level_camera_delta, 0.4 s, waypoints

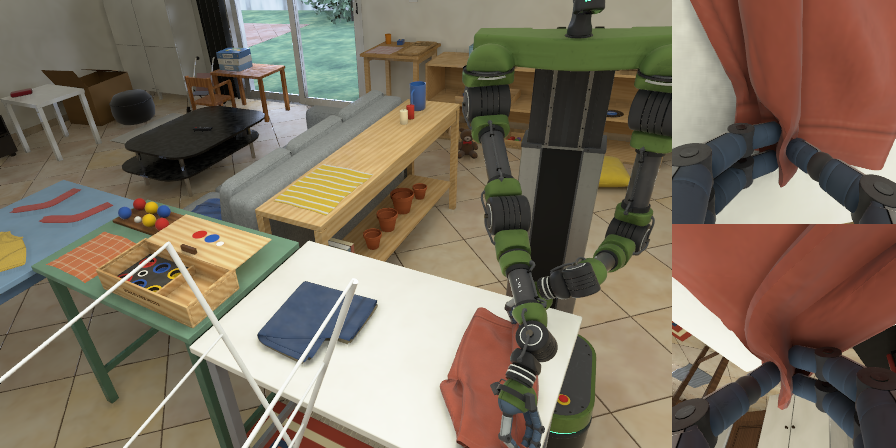R 312 1029 685, 2 87 -50, 89 21 40, 4, tips 0 -10 143, 12 11 145, -12 10 145. L 426 1037 1087, -27 95 16, -87 -31 39, 3, tips 0 10 143, 12 -10 145, -12 -10 145. Base. Camera 1852, -5 52 85, 100 9 0

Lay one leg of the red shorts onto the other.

R503500506500500500528t500486502i500513502m500513502 L504500496500500500532t500517503i500485502m500486502 B500500500
